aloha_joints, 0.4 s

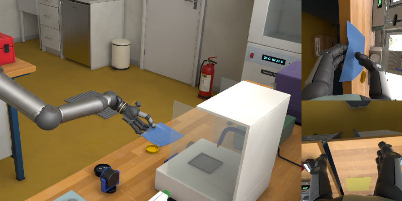R joints 128 21 -122 97 -69 32 72, 545 -126 136, 0 0 -100, 0 100 0, 126, tips 0 -75 145, 23 74 147, 0 74 147, -23 74 147. L joints 62 14 98 82 -1 -76 78, 529 785 8, 83 33 -45, 50 -9 86, 12, tips 0 17 145, 23 -12 147, 0 -13 147, -23 -27 147. Torso joints 639. Camera 1415 -358 802, -56 72 -41, 77 64 6
[1.084, 0.246, 1.716, 1.427, -0.025, -1.333, 1.354, 0.09, 0.000, 0.017, 0.145, 0.023, -0.012, 0.147, 0.000, -0.013, 0.147, -0.023, -0.027, 0.147, 2.229, 0.374, -2.131, 1.699, -1.206, 0.563, 1.257, 1.00, 0.000, -0.075, 0.145, 0.023, 0.074, 0.147, 0.000, 0.074, 0.147, -0.023, 0.074, 0.147, 0.639]

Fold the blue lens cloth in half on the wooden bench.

[1.087, 0.235, 1.708, 1.449, -0.015, -1.325, 1.361, 0.00, 0.000, 0.011, 0.145, 0.023, -0.005, 0.147, 0.000, -0.005, 0.147, -0.023, -0.027, 0.146, 2.229, 0.374, -2.131, 1.699, -1.206, 0.563, 1.258, 1.00, 0.000, -0.075, 0.145, 0.023, 0.074, 0.147, 0.000, 0.074, 0.147, -0.023, 0.074, 0.147, 0.639]
